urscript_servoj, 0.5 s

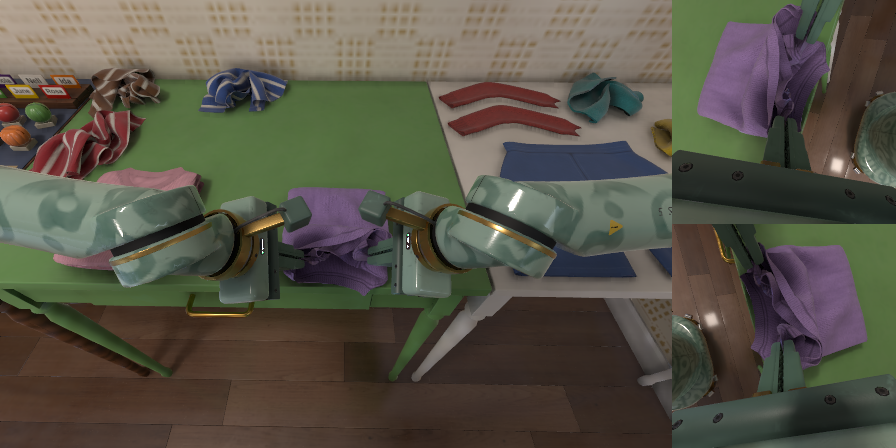R joints 94 42 -92 138 -152 82 -12, 430 -58 870, 38 39 -84, 92 -8 38, 2. L joints 101 42 -100 139 -151 76 -5, 424 59 869, 39 -40 -83, -92 -9 -39, 2. Torso joints 219. Base. Head 0 52. Camera 195 0 1245, 61 0 -79, 0 -100 0
servoj([1.6404, 0.7337, -1.6137, 2.4069, -2.6473, 1.4268, -0.2145]) # right
rq_move(249) # right
servoj([1.7633, 0.7299, -1.7534, 2.4326, -2.6437, 1.3334, -0.0839]) # left
rq_move(250) # left
set_torso([0.219])
set_base([0.000, 0.000, 0.0000])
set_head([0.0015, 0.9087])

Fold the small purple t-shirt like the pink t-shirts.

servoj([1.5863, 0.7321, -1.6456, 2.3869, -2.6994, 1.3961, -0.2035]) # right
servoj([1.7241, 0.7217, -1.8022, 2.4081, -2.6931, 1.2942, -0.0591]) # left
rq_move(253) # left
